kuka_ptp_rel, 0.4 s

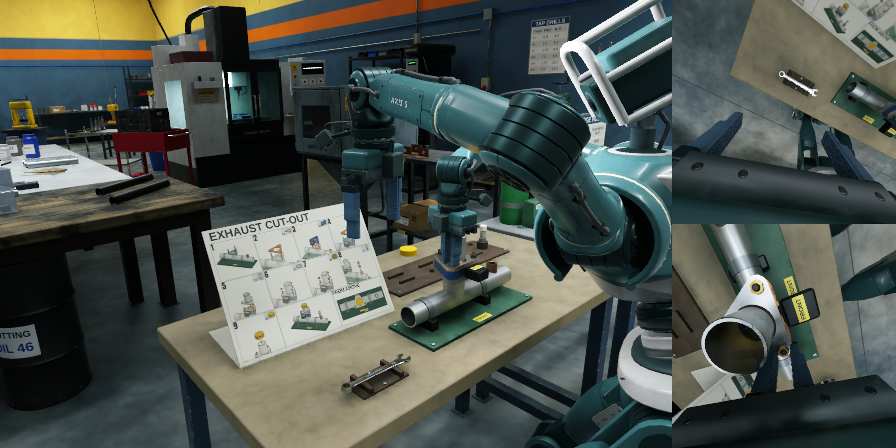R joints 111 10 -104 103 -71 76 20, 368 27 154, 0 0 -100, -93 38 1, 18. L joints -5 121 26 106 126 -99 27, 352 371 335, 0 0 -100, 0 -100 0, 110. Torso joints 376. Base. Camera -59 1002 554, 59 -76 -28, -80 -60 -4

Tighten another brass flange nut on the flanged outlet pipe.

R: PTP_REL {A1 -3.29, A2 0.62, A3 3.56, A4 0.65, A5 -3.00, A6 3.28, A7 -42.56}
